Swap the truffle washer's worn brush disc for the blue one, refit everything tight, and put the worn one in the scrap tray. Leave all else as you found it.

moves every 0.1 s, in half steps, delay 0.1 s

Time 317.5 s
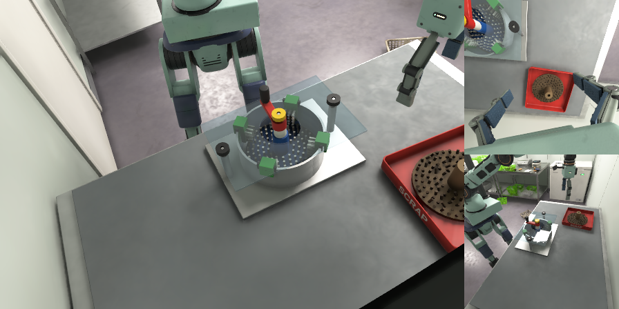C553 R572624374501600500571499571138e507562433

done
